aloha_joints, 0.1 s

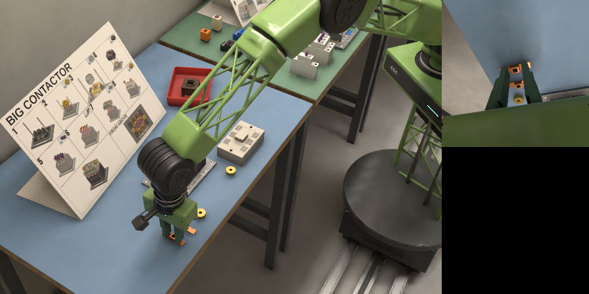R joints -18 57 69 0 54 -20, 1012 318 11, 0 0 -100, 62 -78 0, 24. Torso joints 629. Base. Camera 1154 1017 1024, -24 -66 -71, -94 34 1
[-0.322, 0.997, 1.204, -0.001, 0.942, -0.348, 0.23, 0.629, 0.000, 0.000, 0.000]

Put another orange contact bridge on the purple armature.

[-0.322, 1.000, 1.206, -0.001, 0.936, -0.348, 0.23, 0.630, 0.000, 0.000, 0.000]
